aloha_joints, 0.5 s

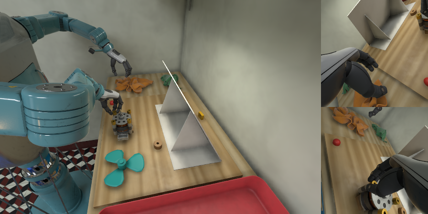R joints 91 18 -107 120 38 -65 80, 384 38 112, -1 0 -100, 79 61 -1, 8, tips 16 36 124, 23 55 124, 7 63 126. L joints 100 84 -106 127 65 -46 30, 428 311 167, 0 0 -100, -92 39 0, 53, tips 15 -13 124, 24 -80 125, 6 -81 125. Torso joints 318. Base. Camera 482 -544 547, 16 79 -60, 98 -20 1
[1.748, 1.459, -1.843, 2.225, 1.137, -0.809, 0.524, 0.55, 0.015, -0.013, 0.124, 0.024, -0.080, 0.125, 0.006, -0.081, 0.125, 1.591, 0.308, -1.874, 2.093, 0.672, -1.135, 1.392, 0.08, 0.016, 0.036, 0.124, 0.023, 0.055, 0.124, 0.007, 0.063, 0.126, 0.318, 0.000, 0.000, 0.000]

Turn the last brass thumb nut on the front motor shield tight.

[1.751, 1.456, -1.840, 2.231, 1.135, -0.817, 0.532, 0.55, 0.015, -0.013, 0.124, 0.024, -0.081, 0.125, 0.006, -0.080, 0.125, 1.434, 0.052, -1.742, 1.942, 0.720, -1.847, 2.108, 0.00, 0.016, 0.048, 0.120, 0.023, 0.053, 0.123, 0.006, 0.053, 0.122, 0.317, 0.000, 0.000, -0.001]
